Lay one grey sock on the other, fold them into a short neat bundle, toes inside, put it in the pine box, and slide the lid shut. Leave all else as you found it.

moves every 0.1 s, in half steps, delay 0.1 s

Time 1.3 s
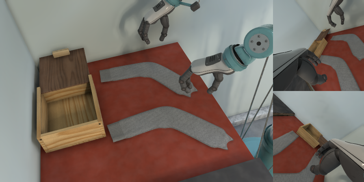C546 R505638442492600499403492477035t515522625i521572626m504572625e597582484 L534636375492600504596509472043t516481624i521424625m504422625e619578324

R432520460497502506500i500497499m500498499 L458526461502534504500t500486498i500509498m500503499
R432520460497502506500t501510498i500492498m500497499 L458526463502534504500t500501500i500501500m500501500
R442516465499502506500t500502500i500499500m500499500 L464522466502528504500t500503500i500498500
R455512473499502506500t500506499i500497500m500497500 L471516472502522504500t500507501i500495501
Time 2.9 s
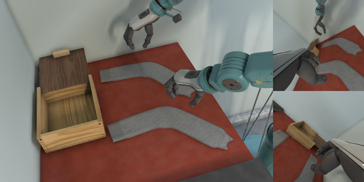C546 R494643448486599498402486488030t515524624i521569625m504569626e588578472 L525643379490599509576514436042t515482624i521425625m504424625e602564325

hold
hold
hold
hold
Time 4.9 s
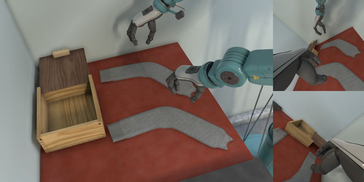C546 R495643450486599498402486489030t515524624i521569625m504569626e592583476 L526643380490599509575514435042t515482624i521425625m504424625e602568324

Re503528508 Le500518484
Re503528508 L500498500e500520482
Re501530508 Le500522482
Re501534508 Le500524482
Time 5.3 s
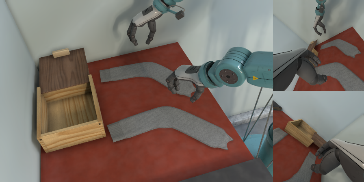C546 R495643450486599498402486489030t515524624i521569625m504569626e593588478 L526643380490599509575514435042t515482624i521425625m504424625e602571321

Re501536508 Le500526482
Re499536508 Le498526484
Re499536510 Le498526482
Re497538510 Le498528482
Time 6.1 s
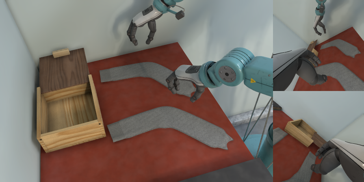C546 R495643450486599498402486489030t515524624i521569625m504569626e592604481 L526643380490599509575514435042t515482624i521425625m504424625e601583313

R500498500e491538507 Le494528485
Re489538505 Le493528487
Re489538505 Le493530487
Re487538505 Le493528487
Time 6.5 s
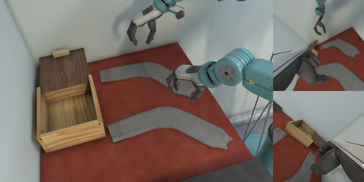C546 R495643450486599498402486489030t515524624i521569625m504569626e591612483 L526643380490599509575514435042t515482624i521425625m504424625e600589310

Re487538505 Le491528487
Re485538504 Le491528489
Re484536502 Le491528489
Re484536502 Le491528489
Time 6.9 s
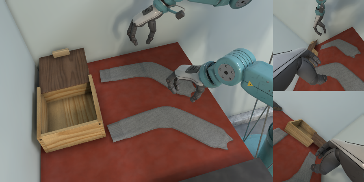C546 R495643450486599498402486489030t515524624i521569625m504569626e588620484 L526643380490599509575514435042t515482624i521425625m504424625e598595308

Re484536502 Le489528491
Re482534502 Le489528491
Re482534502 Le489526491
Re480534502 Le487526490
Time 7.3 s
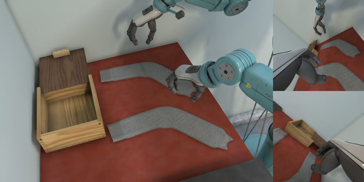C546 R495643450486599498402486489030t515524624i521569625m504569626e585628484 L526643380490599509575514435042t515482624i521425625m504424625e596601306

Re478534501 Le487526490
Re478534499 Le487528492
Re478532499 Le487528492
Re476532499 Le485526494
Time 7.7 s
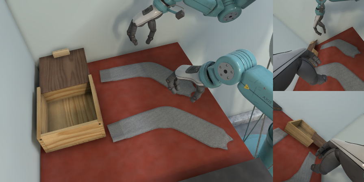C546 R495643450486599498402486489030t515524624i521569625m504569626e580635484 L526643380490599509575514435042t515482624i521425625m504424625e593607304

Re476532499 Le485526494
Re474530499 Le485526494
R500502500e474530499 Le485526494
Re474530499 Le483526494
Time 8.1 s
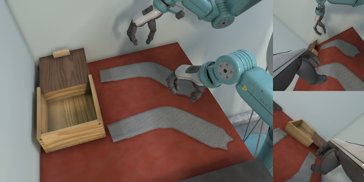C546 R495643450486599498402486489030t515524624i521569625m504569626e575642484 L526643380490599509575514435042t515482624i521425625m504424625e590613302

Re472528497 Le482526496
Re474526497 Le484522496
Re476522497 L500500500e486518496
Re480518498 Le488516497
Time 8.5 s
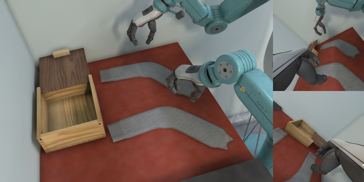C546 R495643450486599498402486489030t515524624i521569625m504569626e569648484 L526643380490599509575514435042t515482624i521425625m504424625e587618301

R500502500e482516498 L500502500e488516499
Re484514498 Le490514499
Re484514496 Le490514499
Re486512496 Le490512499
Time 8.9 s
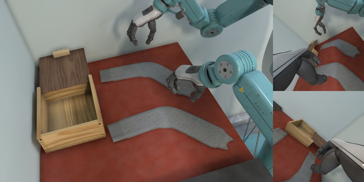C546 R495643450486599498402486489030t515524624i521569625m504569626e565651483 L526643380490599509575514435042t515482624i521425625m504424625e584621301

hold
Re490508499 Le494508499
R500502500 L500502500
hold
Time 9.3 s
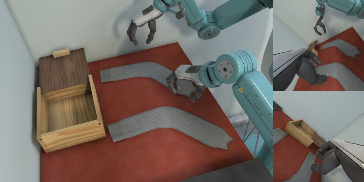C546 R495643450486599498402486489030t515524624i521569625m504569626e563653483 L526643380490599509575514435042t515482624i521425625m504424625e583623301

Re496504500 Le496502500
hold
hold
hold
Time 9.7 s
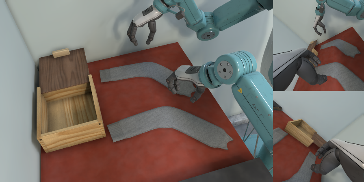C546 R495643450486599498402486489030t515524624i521569625m504569626e562654482 L526643380490599509575514435042t515482624i521425625m504424625e582624300

hold
hold
hold
R481512504500500498500 L503512523498502498500
R463524508500498496500 L508524549
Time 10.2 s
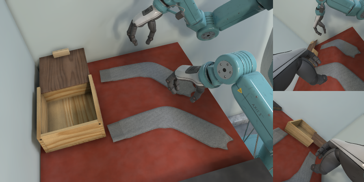C546 R495643450486599498402486489030t515524624i521569625m504569626e562654483 L525643380490599509575514435042t515482624i521425625m504424625e582624300

R445536510501498494500 L512536574496504496500
R432544512501498494500 L514544586494506495500
R426546514501496494500 L516546592494506495500
R426546514501496494500 L515548596494506495500
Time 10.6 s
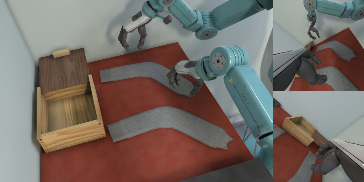C546 R484650452490600499401490487030t515524624i521569625m504569626e560652482 L528650394493600507574510433042t515482624i521425625m504424625e576627310

R424546513501498494500 L515548596494508495500
R424548513501498494500 L517548597496508496500
R424548513501496494500 L517546595496506496500
R426552512501496494500 L516550590496506496500
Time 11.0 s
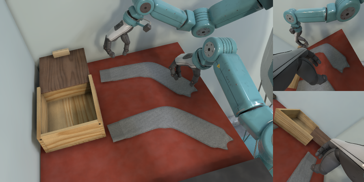C546 R469660455496600499401496485030t515524624i521569625m504569626e555646479 L531660414497600503570504429042t515482624i521425625m504424625e571631328

R438564511502498496500 L512564572496504496500e499518564
R453574507502498498500 L508576549498504498500e501514540
R470570501 L503570523e502508514
R482556498 L501556506e504510502
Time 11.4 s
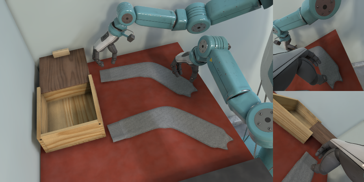C546 R456673457501600500401501483030t515524624i521569625m504569626e549637473 L534673429500600500568500426042t515482624i521425625m504424625e570634341

R492532499 L500532500
R498512500
hold
hold
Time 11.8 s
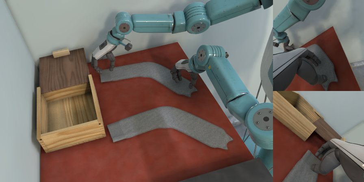C546 R454681457500600500402500483030t515524624i521569625m504569626e548636471 L534681430500600500567500426042t515482624i521425625m504424625e570636342

hold
R500506500 L500506500
R500516500 L500516498
R498526498 L500524498
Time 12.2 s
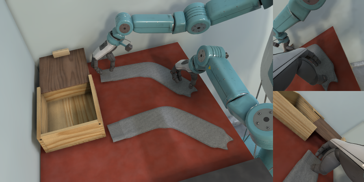C546 R454682456500600500402500483030t515524624i521569625m504569626e548637471 L534682430500600500567500426042t515482624i521425625m504424625e570636342

R498528498 L500526498498498500500
R498522498 L500522500
R500514500 L500514500
R502514500 L500512500
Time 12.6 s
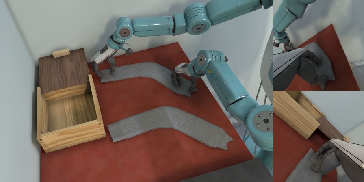C546 R453686456499600500402499483030t515524624i521569625m504569625e548637470 L534686430500600500568500427042t515482624i521425625m504425625e571638342

Rm500501500
Rt501505500i500496500m500495500 L500510500t500494500i500504500m500504500
R504512502 L498508502
R506512503i500495500 L496508504i500504500m500504500
R506512503t500505500i500495500m500495500 L496508504t500495500i500504500m500504500
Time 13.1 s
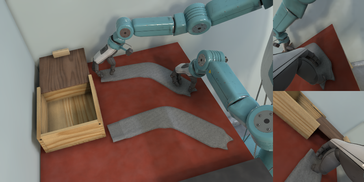C546 R454686456499600500402499483025t515526624i521566625m504566625e549637470 L534686430499600500568501427037t515479624i521427625m504427625e572638342

R506512503t500505500i500495500m500495500 L496508504t500496500i500504500m500504500
R506512503i500495500m500495500 L496508504t500496500i500504500m500504500
R506512503t500505500i500495500m500495500 L496508504t500496500i500504500m500504500
R506512503t500505500i500495500m500495500 L496508504t500496500i501504500m500504500
